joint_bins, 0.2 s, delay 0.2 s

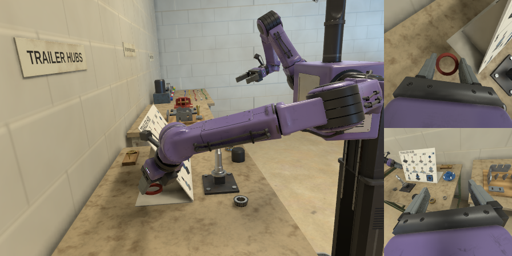R joints 152 4 -86 132 135 -140 87, 301 -470 318, 87 39 -30, 41 -91 1, 94. L joints 98 55 67 71 117 52 -63, 677 325 117, 46 -47 -75, -72 -69 -1, 55. Torso joints 765. Base. Camera 511 990 461, 6 -96 -26, -100 -4 -7

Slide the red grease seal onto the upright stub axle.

128 128 128 128 128 128 128 255 150 149 121 171 98 131 166 119 128 128 128 128
